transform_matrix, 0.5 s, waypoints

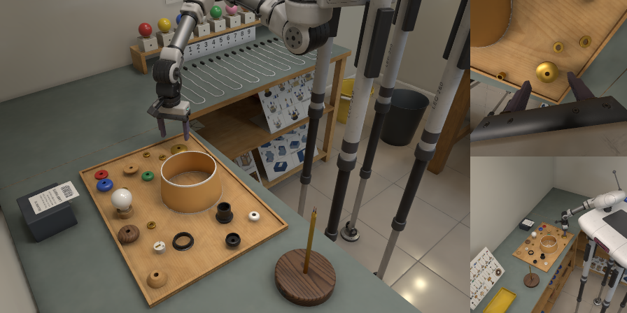R 654 -10 78, 1 1 -100, 92 -39 0, 72. Base. Camera 580 1016 762, -10 -78 -61, -99 14 -3
matrix: 0.393 0.919 0.007 0.654 0.919 -0.393 0.005 -0.010 0.007 0.004 -1.000 0.078; gripper: 0.072
base: 0.000 0.000 0.000

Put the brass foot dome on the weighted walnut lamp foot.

matrix: 0.394 0.919 0.006 0.651 0.919 -0.394 0.006 -0.008 0.008 0.004 -1.000 0.020
